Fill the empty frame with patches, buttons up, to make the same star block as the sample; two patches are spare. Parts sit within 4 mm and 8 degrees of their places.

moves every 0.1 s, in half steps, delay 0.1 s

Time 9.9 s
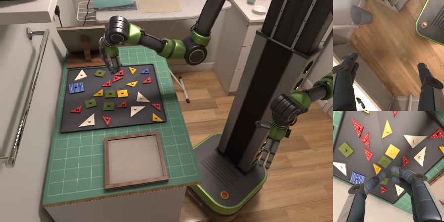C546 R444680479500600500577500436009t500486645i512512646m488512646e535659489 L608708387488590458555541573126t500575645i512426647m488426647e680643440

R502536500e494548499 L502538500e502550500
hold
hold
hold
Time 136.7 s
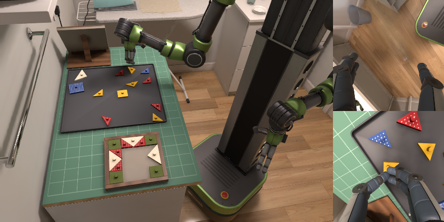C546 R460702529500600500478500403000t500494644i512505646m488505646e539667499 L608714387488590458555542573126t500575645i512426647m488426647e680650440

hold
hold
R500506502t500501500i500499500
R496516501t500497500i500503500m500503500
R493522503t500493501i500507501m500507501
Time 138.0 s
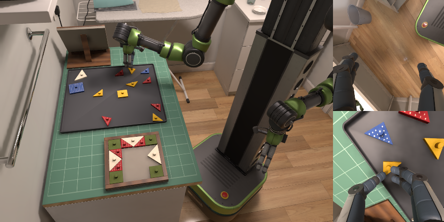C546 R458708530500600500477500403010t500486645i512513647m488513647e538666499 L608714387488590458555542573126t500575645i512426647m488426647e680650440

hold
hold
R502506500
R502514500
R502516500
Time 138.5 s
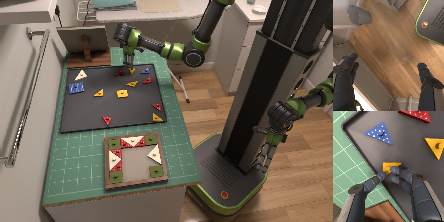C546 R458709530500600500477500403010t500486645i512513647m488513647e538667499 L608714387488590458555542573126t500575645i512426647m488426647e680650440

R502514500
R502508500
hold
hold
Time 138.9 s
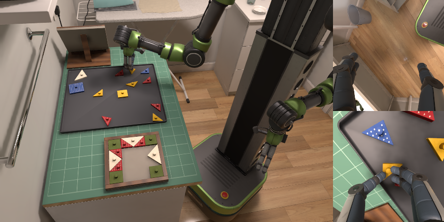C546 R458711530500600500477500403010t500486645i512513647m488513647e539667499 L608714387488590458555542573126t500575645i512426647m488426647e680650440

R500500498t500504500i500495500m500496500
Rt500505500m500495500
Ri500495500m500495500
Rt500505500i500494500m500494500
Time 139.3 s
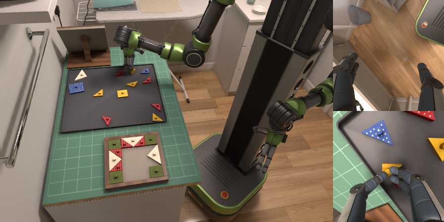C546 R458711530500600500477500403003t500489646i512509647m488509647e539667499 L608714387488590458555542573126t500575645i512426647m488426647e680650440

Rt500501499i500498499m500499499
Rt500504498i500496498m500498498
R502500500
Rt500504498i500496498m500498499
Rt500503499
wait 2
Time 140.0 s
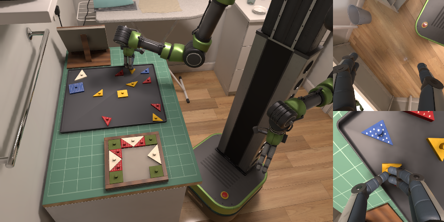C546 R458711530500600500477500403000t500493644i512507646m488505645e539667499 L608714387488590458555542573126t500575645i512426647m488426647e680650440

R502492500
R502482500
R502464500
R500450500
R500448500
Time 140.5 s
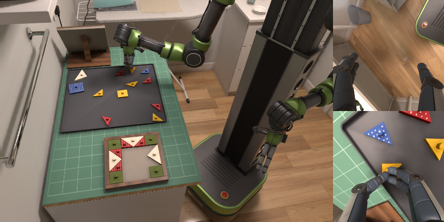C546 R458707530500600500477500403000t500493644i512507646m488505645e538666499 L608714387488590458555542573126t500575645i512426647m488426647e680650440

R500456500
R502470500
hold
hold
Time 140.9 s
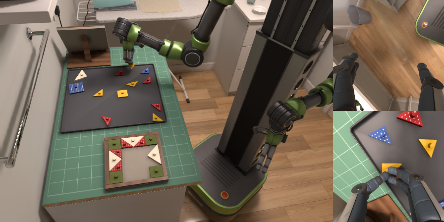C546 R458702530500600500477500403000t500493644i512507646m488505645e537666500 L608714387488590458555542573126t500575645i512426647m488426647e680650440

hold
hold
R502490490500494500500
R503482476500488500500
R504482448500476500500
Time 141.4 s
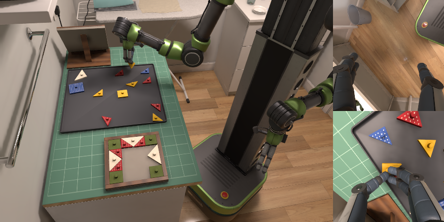C546 R458701530500600500478500402000t500493644i512507646m488505645e537666499 L608714387488590458555542573126t500575645i512426647m488426647e680650440

R508488418500464500500
R511494382500446500500
R512498354500432500500
R513498336500422500500
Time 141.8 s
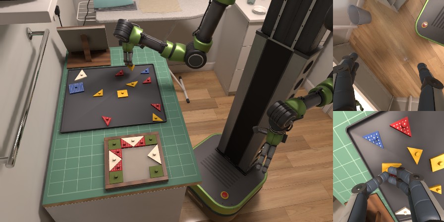C546 R459699516500600500499500400000t500493644i512507646m488505645e543667496 L608714387488590458555542573126t500575645i512426647m488426647e680650440

R513498327498418500500
R516500324498414500500
R514500321498414500500
R515500319498414502500
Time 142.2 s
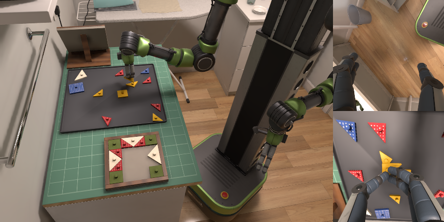C546 R461699489500600501543501410000t500493644i512507646m488505645e549668493 L608714387488590458555542573126t500575645i512426647m488426647e680650440

R515498319498414502500
R515500319496414499500
R515500319498416500500
R513500319498418500500
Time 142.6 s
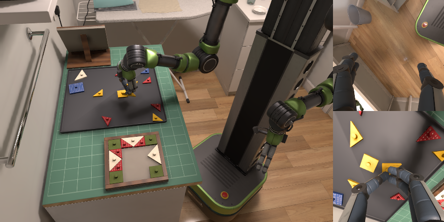C546 R463699461500600501579501439000t500493644i512507646m488505645e548668490 L608714387488590458555542573126t500575645i512426647m488426647e680650440

R514498321498422500500
R513498319496424499500
R514498321496426499500
R513500325496430499500
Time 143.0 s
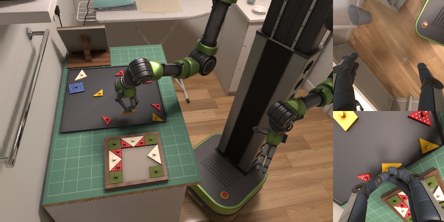C546 R465699433500600501597500477000t500493644i512507646m488505645e543666482 L608714387488590458555542573126t500575645i512426647m488426647e680650440

R512504331498434500500
R511510347498442500500
R510516365498450500500
R508518394496462501500
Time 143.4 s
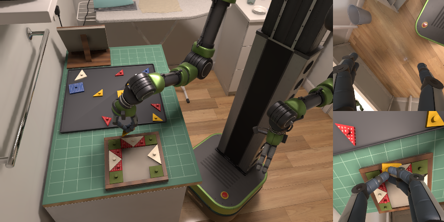C546 R467700407500600502599500512000t500493644i512507646m488505645e538663471 L608714387488590458555541573126t500575645i512426647m488426647e680650440

R505518422496472501500
R504512450496482499500
R502508470498488500500
hold
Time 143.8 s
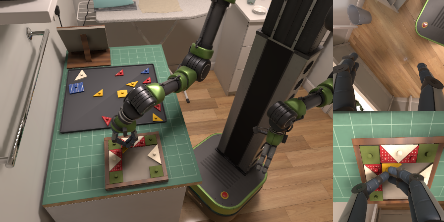C546 R468703394500600500596500527000t500493644i512507646m488505645e536661466 L608714387488590458555541573126t500575645i512426647m488426647e680650440

hold
hold
hold
R502500502
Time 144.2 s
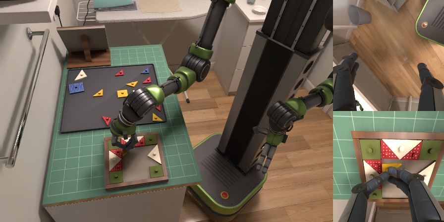C546 R468704392500600500596500529000t500493644i512507646m488505645e536661466 L608714387488590458555541573126t500575645i512426647m488426647e680650440

hold
hold
hold
R501498504
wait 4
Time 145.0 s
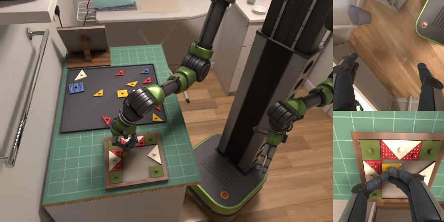C546 R468703393500600500596500529000t500493644i512507646m488505645e536661466 L608714387488590458555541573126t500575645i512426647m488426647e680650440

R502508500
R502516500500502500500
R502522500
R502522502
R499518506
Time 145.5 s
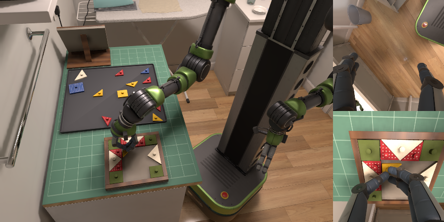C546 R468706393500600500596500529000t500493644i512507646m488505645e536661466 L608714387488590458555541573126t500575645i512426647m488426647e680650440

R495514507
R493510507
R495508505i500497499
Rt500499500i500499500m500502501
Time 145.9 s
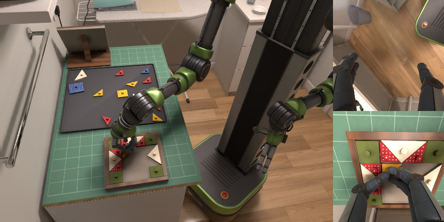C546 R467709393500600500596500528000t500493644i512507646m488505645e536661466 L608714387488590458555541573126t500575645i512426647m488426647e680650440

Rt500496501i500503500m500505501
Rt500493501i500505500m500508501
Ri500506500m500507501
hold
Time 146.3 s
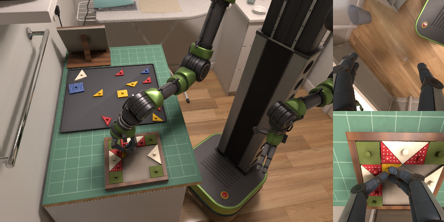C546 R467709394500600500596500528004t500488645i512510646m488510646e536661467 L608714387488590458555541573126t500575645i512426647m488426647e680650440

hold
hold
hold
R502486500
R502474502
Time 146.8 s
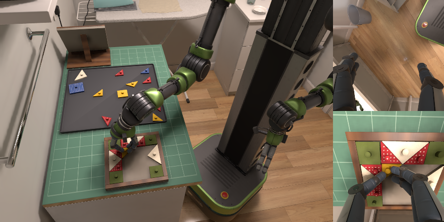C546 R467709393500600500596500528010t500486645i512513646m488513646e536661467 L608714387488590458555541573126t500575645i512426647m488426647e680650440

R504462509500504500500
R510456520500510500500
R520458545500522500500
R531462571500534500500
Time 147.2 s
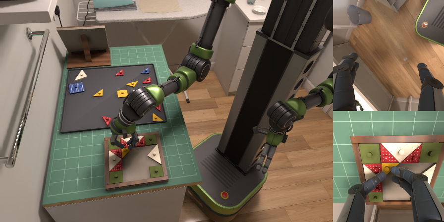C546 R468703396500600500597500524010t500486645i512513646m488513646e537662468 L608714387488590458555541573126t500575645i512426647m488426647e680650440

R543472602500550500500
R555482627500564500500
R562490642500574500500
R566496651502578500500
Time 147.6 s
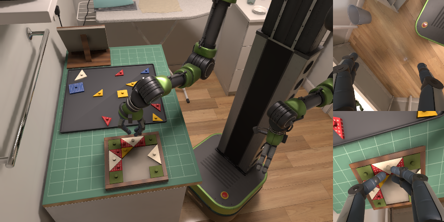C546 R476699413500600499600500494010t500486645i512513646m488513646e545666478 L608714387488590458555541573126t500575645i512426647m488426647e680650440

R566506653502582498500
R566518651502582498500
R564528645502582498500
R559534636502580500500
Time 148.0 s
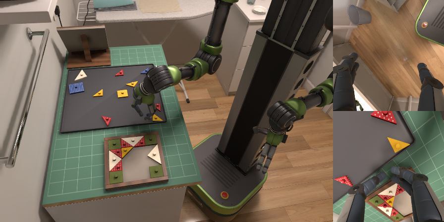C546 R486701437500600499588500452010t500486645i512513646m488513646e555669492 L608714387488590458555541573126t500575645i512426647m488426647e680650440

R552532620502572500500
R545530602502564500500
R537526583502552498500
R528522565502542498500
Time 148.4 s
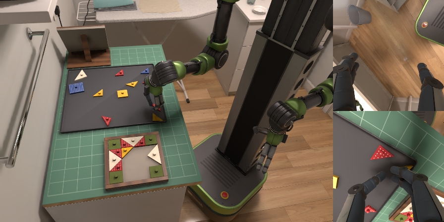C546 R494706454499600499564500423010t500486645i512513646m488513646e564669501 L608714387488590458555542573126t500575645i512426647m488426647e680650440

R520516545502530498500
R513510529
R505506515500510500500
R503502507500504500500
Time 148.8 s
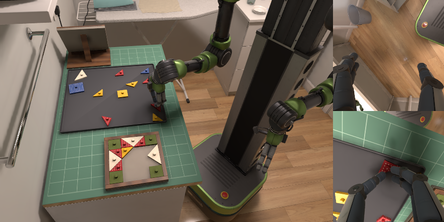C546 R496708460500600500554500416010t500486645i512513646m488513646e567668504 L608714387488590458555542573126t500575645i512426647m488426647e680650440

hold
hold
R500500500
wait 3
R500500500
hold
hold
R500508498
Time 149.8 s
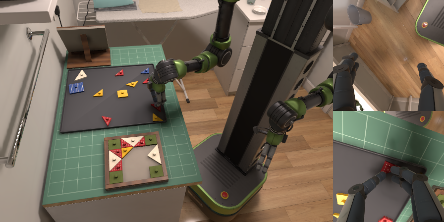C546 R496708460500600500553500415010t500486645i512513646m488513646e567668504 L608714387488590458555542573126t500575645i512426647m488426647e680650440

R502514498
R502516500
R502514500
R502510500
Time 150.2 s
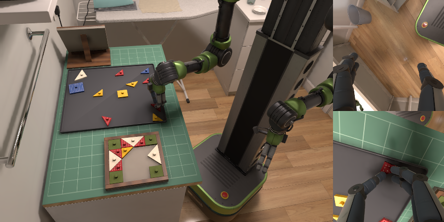C546 R496711460500600500553500415010t500486645i512513646m488513646e567668504 L608714387488590458555542573126t500575645i512426647m488426647e680650440

hold
hold
Rt500504500i500497500m500496500
R500500502i500496500
Rt500504500m500495500
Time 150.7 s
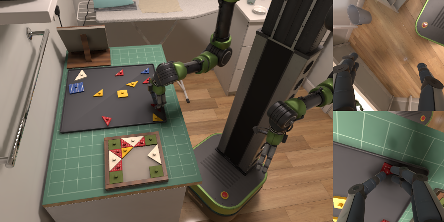C546 R496711460500600500553500415007t500487645i512512646m488512647e567668504 L608714387488590458555542573126t500575645i512426647m488426647e680650440

Rt500505500i500496500m500495500
Ri500496500m500495500
Rt500501500i500501500m500498500
Rt500502499i500498499m500499499
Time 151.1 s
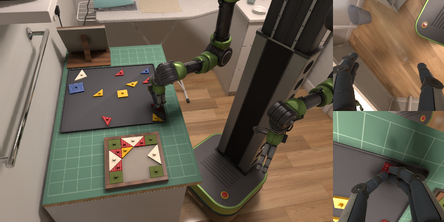C546 R496711460500600500553500415000t500492646i512509647m488506647e567668504 L608714387488590458555542573126t500575645i512426647m488426647e680650440

Rt500503498i500497498m500499499
Rt500504498i500495499m500498499
Ri500496499
hold
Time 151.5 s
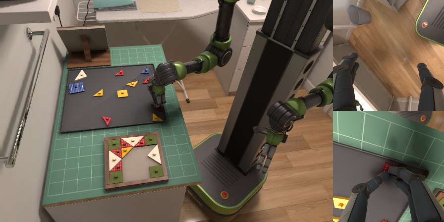C546 R496711460500600500553500415000t500493644i512508646m488505646e567668504 L608714387488590458555542573126t500575645i512426647m488426647e680650440

hold
R500496500
R500488500
R500478500
R500468500
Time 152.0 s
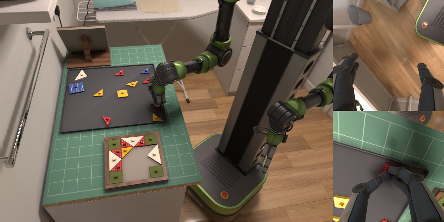C546 R496710460500600500553500415000t500494644i512508646m488505646e567668504 L608714387488590458555542573126t500575645i512426647m488426647e680650440

R500468500
R500470500
hold
hold
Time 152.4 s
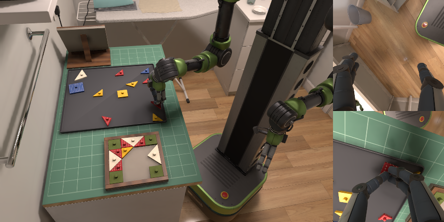C546 R496705460500600500553500415000t500494644i512508646m488505646e566668503 L608714387488590458555542573126t500575645i512426647m488426647e680650440

R500496500
hold
hold
R494484497500498502500
R489472494499494504500
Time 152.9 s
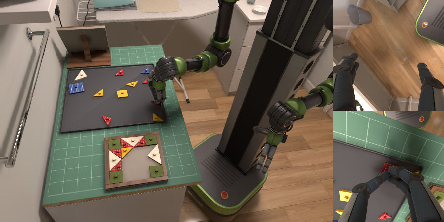C546 R496705460500600500553500415000t500494644i512508646m488505646e566668503 L608714387488590458555542573126t500575645i512426647m488426647e680650440

R488462488499490506500
R493464482499482504500
R500476467500472500500
R507490454501458496500
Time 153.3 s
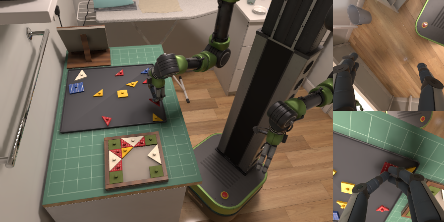C546 R495699457498600499560501420000t500494644i512508646m488505646e565669502 L608714387488590458555542573126t500575645i512426647m488426647e680650440

R505498434503442494500
R500500416503428496500
R495500401500418498500
R492500393498412500500
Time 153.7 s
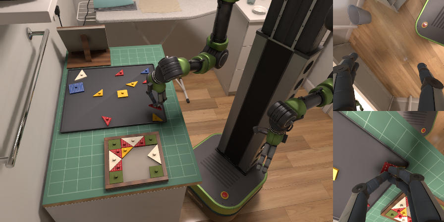C546 R495699445500600501584500446000t500494644i512508646m488505646e561669499 L608714387488590458555542573126t500575645i512426647m488426647e680650440

R491500388498410500500
R491498386498410502500
R490498384498410502500
R490500382498410502500
